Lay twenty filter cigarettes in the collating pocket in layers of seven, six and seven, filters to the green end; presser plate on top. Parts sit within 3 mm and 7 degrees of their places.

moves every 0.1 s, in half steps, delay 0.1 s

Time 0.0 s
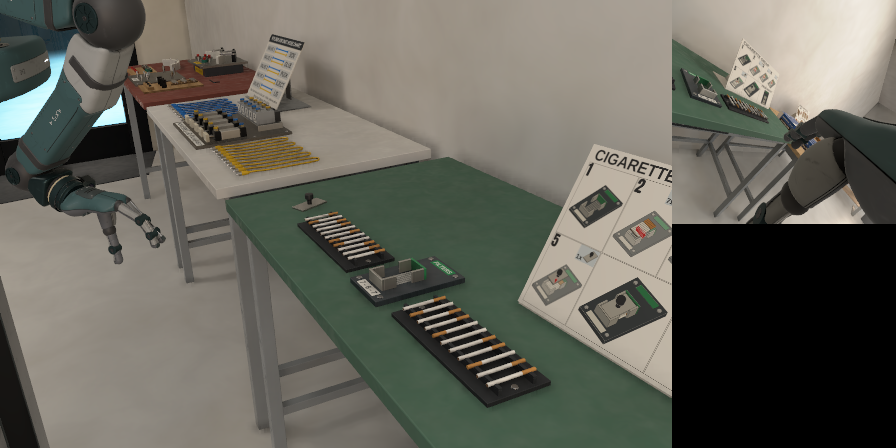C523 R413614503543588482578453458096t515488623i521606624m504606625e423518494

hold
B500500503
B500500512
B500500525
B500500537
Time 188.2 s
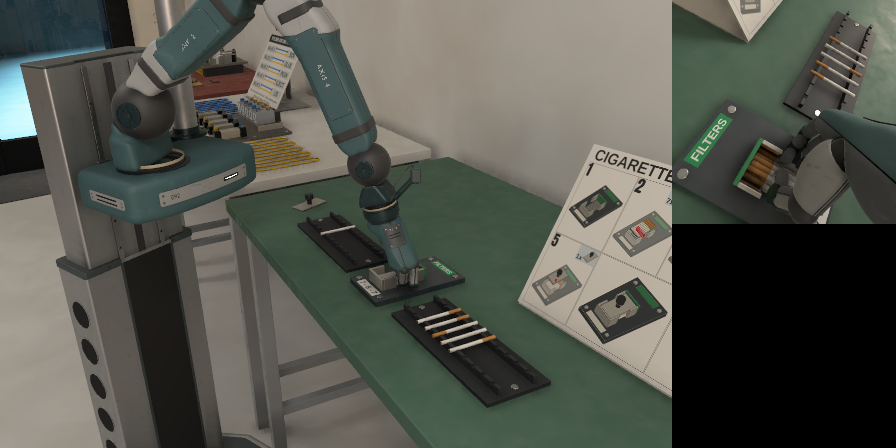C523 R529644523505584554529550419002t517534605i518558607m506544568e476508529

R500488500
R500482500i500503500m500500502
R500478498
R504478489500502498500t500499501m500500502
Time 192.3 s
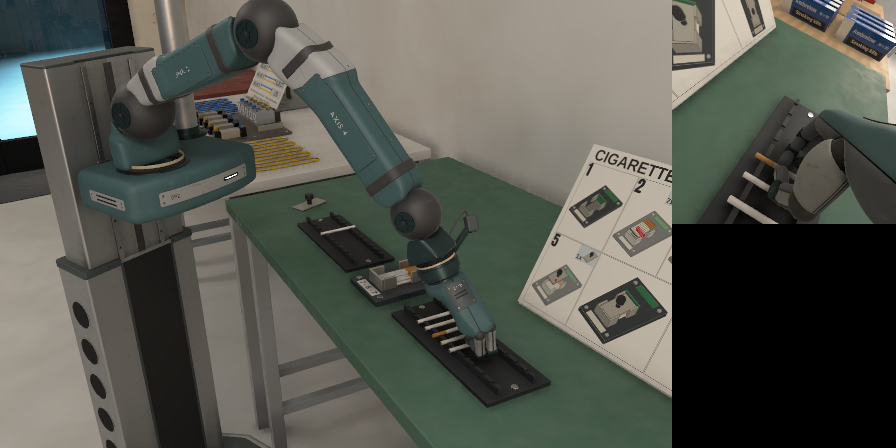C523 R551646464516592537537529412000t517537607i519554609m506544574e478528504

R498494500t501502499i501496498m500500497
R498488500i501496499m500500497
R500480500m500500497
R500476500
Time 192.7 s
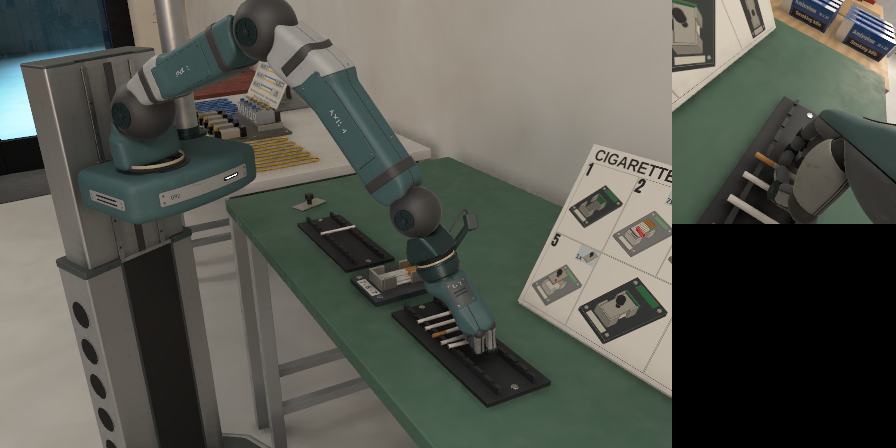C523 R551645464516592537537529412000t518537606i519553608m507544570e477527504

R500476500
R500480500
R500486500
hold
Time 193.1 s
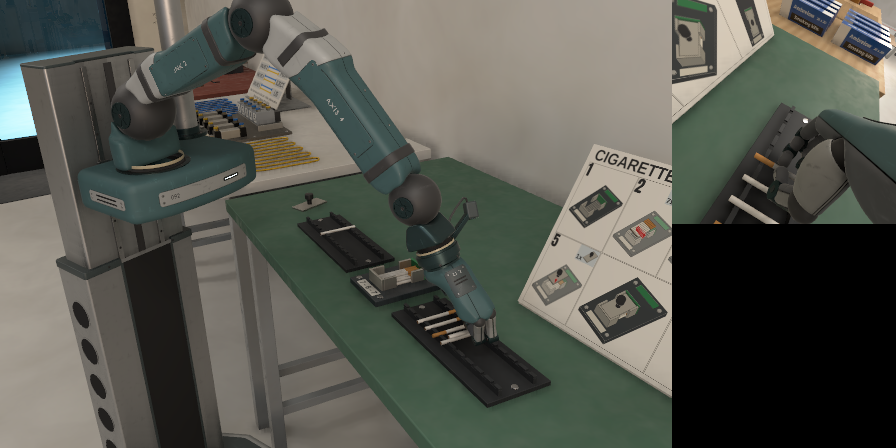C523 R551640464516592537537529412000t518536606i519553608m507544568e476524505

R500498500
hold
hold
R496496511
R490492524502500502500
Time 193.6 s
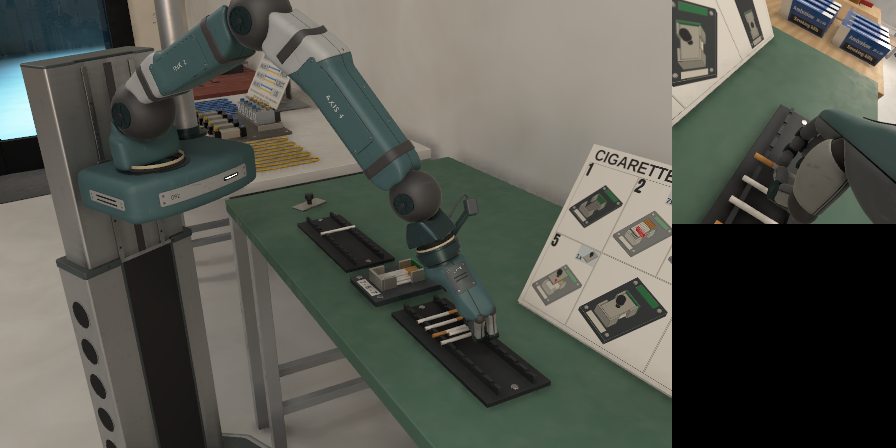C523 R551640464516592537537529412000t518536606i519553608m507544568e476523505

R482490546505502503500
R475490567509502505500
R469492587511504506500
R463494600511502506500
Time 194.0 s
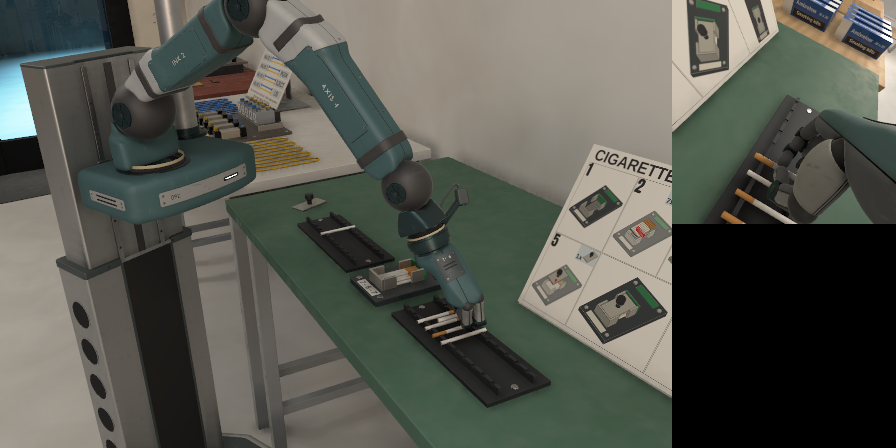C523 R547638474515591540536533412000t518536606i519553608m507544568e474518509

R462496604511502506500
R462496606512502508500
R462498608512500510500
R462500606510498510500
